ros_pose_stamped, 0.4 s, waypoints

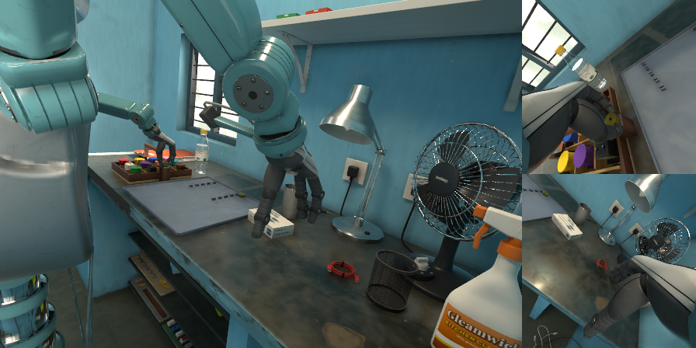R 302 -500 206, 0 0 -100, 100 0 0, 96, tips 15 -12 123, 21 106 124, 4 106 125. L 500 300 86, 0 0 -100, -96 -27 0, 25, tips 16 -28 124, 21 -68 125, 4 -68 126. Base. Camera -10 -728 376, 71 66 -25, 70 -70 13
right_pose: {position: {x: 0.3018, y: -0.5001, z: 0.2060}, orientation: {x: 0.707, y: 0.707, z: 0.000, w: 0.000}}
right_gripper: {position: 0.0960}
right_thumb: {thumb_x: 0.0150, thumb_y: -0.0119, thumb_z: 0.1231}
right_index: {index_x: 0.0212, index_y: 0.1056, index_z: 0.1243}
right_middle: {middle_x: 0.0041, middle_y: 0.1062, middle_z: 0.1253}
left_pose: {position: {x: 0.5001, y: 0.2998, z: 0.0855}, orientation: {x: 0.797, y: -0.604, z: 0.000, w: 0.002}}
left_gripper: {position: 0.0254}
left_thumb: {thumb_x: 0.0164, thumb_y: -0.0276, thumb_z: 0.1243}
left_index: {index_x: 0.0211, index_y: -0.0676, index_z: 0.1254}
left_middle: {middle_x: 0.0037, middle_y: -0.0683, middle_z: 0.1257}
base: {forward: 0.0000, left: 0.0000, turn_left: 0.000}

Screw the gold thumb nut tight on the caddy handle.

right_pose: {position: {x: 0.3020, y: -0.5003, z: 0.2058}, orientation: {x: 0.707, y: 0.707, z: 0.000, w: 0.000}}
left_pose: {position: {x: 0.5015, y: 0.3001, z: 0.0861}, orientation: {x: 0.923, y: -0.385, z: 0.002, w: -0.001}}
left_gripper: {position: 0.0256}
left_thumb: {thumb_x: 0.0163, thumb_y: -0.0274, thumb_z: 0.1243}
left_index: {index_x: 0.0210, index_y: -0.0667, index_z: 0.1251}
left_middle: {middle_x: 0.0038, middle_y: -0.0677, middle_z: 0.1257}
